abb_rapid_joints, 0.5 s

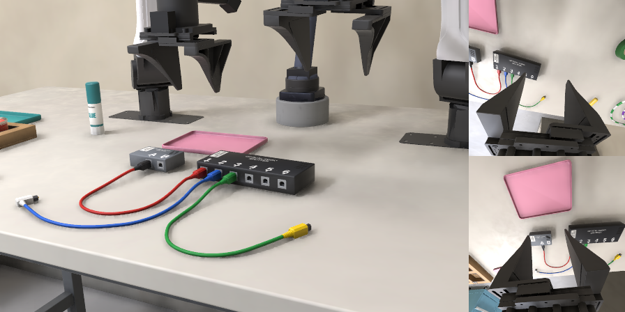R joints 43 16 88 77 90 42, 264 -68 114, -1 -1 -100, -2 100 -1, 64. L joints 26 9 88 83 87 27, 290 158 153, -3 -4 -100, -2 100 -4, 75. Camera 991 379 256, -84 -45 -29, -46 89 -4
T_ROB_R: MoveAbsJ [43.4,15.6,88.4,76.8,90.3,42.1], vmax, fine, tool0;
T_ROB_R: g_MoveTo 63.5;
T_ROB_L: MoveAbsJ [25.6,8.5,88.5,83.5,87.0,26.6], vmax, fine, tool0;
T_ROB_L: g_MoveTo 75.0;

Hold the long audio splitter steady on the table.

T_ROB_R: MoveAbsJ [43.6,26.9,74.2,76.2,93.4,44.5], vmax, fine, tool0;
T_ROB_R: g_MoveTo 20.4;
T_ROB_L: MoveAbsJ [19.9,10.6,95.1,75.2,78.7,42.5], vmax, fine, tool0;
